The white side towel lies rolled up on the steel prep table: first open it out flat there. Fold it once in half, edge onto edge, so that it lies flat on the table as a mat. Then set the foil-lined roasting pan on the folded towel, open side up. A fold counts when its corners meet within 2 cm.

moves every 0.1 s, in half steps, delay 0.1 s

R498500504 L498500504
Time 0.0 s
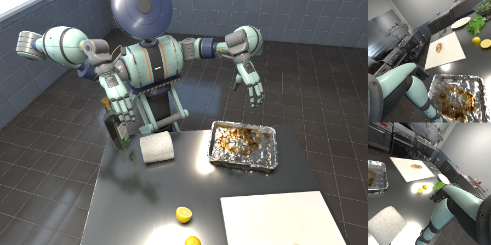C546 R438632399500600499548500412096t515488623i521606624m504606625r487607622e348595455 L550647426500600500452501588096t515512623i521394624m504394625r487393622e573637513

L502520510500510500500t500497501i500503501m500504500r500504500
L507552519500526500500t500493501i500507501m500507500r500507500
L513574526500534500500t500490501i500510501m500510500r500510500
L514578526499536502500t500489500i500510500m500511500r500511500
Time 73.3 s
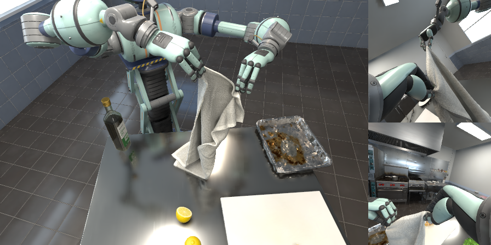C546 R502579375556583506558466426000t516539625i522550626m506548626r488547622e385568423 L536610393464582455550558564000t515459624i523446626m505453623r487448622e572618505

Lt500526500r500477500
Lt500525501i498479499m500485500r501486499
Lt500511500i499492499m500490500r501491499
Lm500494500
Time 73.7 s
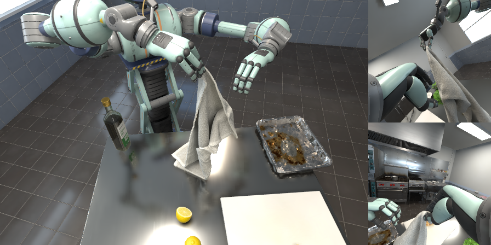C546 R502579375556583506558466426000t516539625i522550626m506548626r488547622e385568423 L536610393464582455550558564045t515484624i521422626m504427625r487426622e572618505

hold
Lt500499500
hold
hold
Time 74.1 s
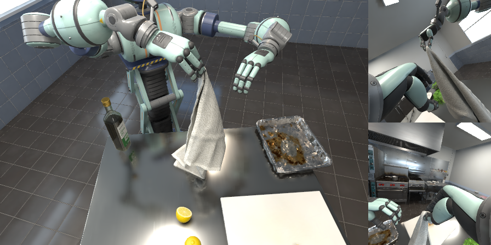C546 R502579375556583506558466426000t516539625i522550626m506548626r488547622e385568423 L536610393465582455550558564046t515484624i521422626m504423626r488423622e572618505

hold
hold
hold
hold
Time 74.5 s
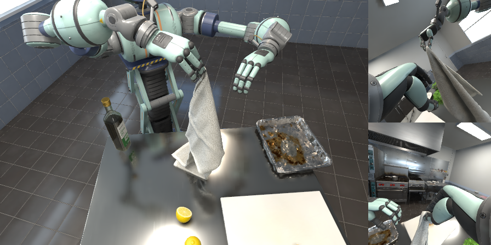C546 R502579375556583506558466426000t516539625i522550626m506548626r488547622e385568423 L536610393465582455550558564046t515484624i521422626m504423626r488423622e572618505

hold
hold
L508474536
L514454566
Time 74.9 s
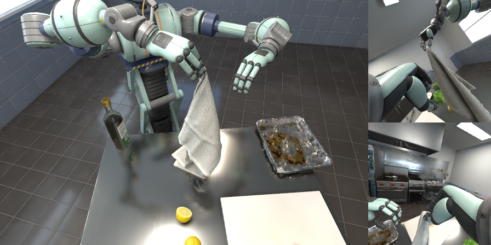C546 R502579375556583506558466426000t516539625i522550626m506548626r488547622e385568423 L537608396465582455551557564046t515484624i521422626m504423626r488423622e573617507

L507466571501496498500
L491496562503494499500e515496531
L470532546505492498500
L454562534508488497500
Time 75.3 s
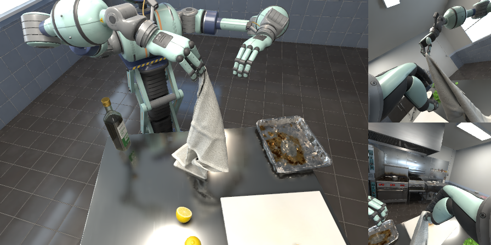C546 R503579376556583506558466426000t516539625i522550626m506548626r488547622e385568423 L537606408467583454549556567046t515484624i521422626m504423626r488423622e577615517

L446578526509486495500
L446578526507486494500
R498498505 L445578530506488496500
L444578532508488497500
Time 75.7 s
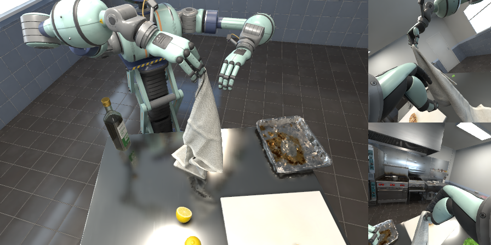C546 R502579375556583506558466426000t516539625i522550626m506548626r488547622e385568423 L524625414475586457543550575046t515484624i521422626m504423626r488423622e580618526

L445578530508486497500
L446578526509486495500
L445580525509486495500e492528474
L444578523506486496500e485538465
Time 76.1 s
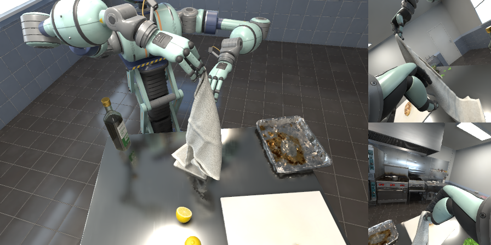C546 R502579375556583506558466426000t516539625i522550626m506548626r488547622e385568423 L513643420482590460536544582046t515484624i521422626m504423626r488423622e580623525

L441576515508486497500
L437570504509486495500
L432568491511486496500
L428564480511484496500
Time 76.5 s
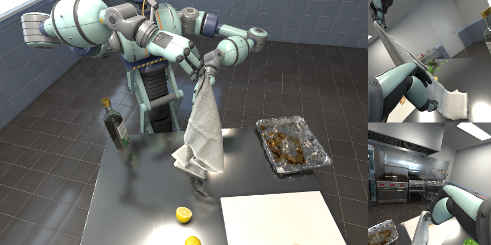C546 R502579375556583506558466426000t516539625i522550626m506548626r488547622e385568423 L500660420488593464527538589046t515484624i521422626m504423626r488423622e574634514

L426564475511484496500
L427562473511486496500e438538419
L427562473512486497500
L432556476511486496500
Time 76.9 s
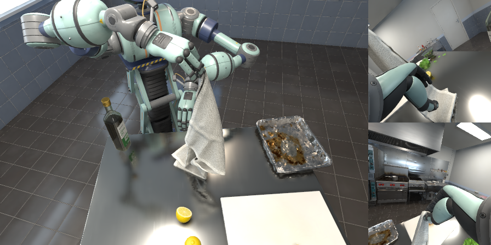C546 R502579375556583506558466426000t516539625i522550626m506548626r488547622e385568423 L484674414494596472517529594046t515484624i521422626m504423626r488423622e560643496

L457534487505490498500
L486510498
L498500504
hold
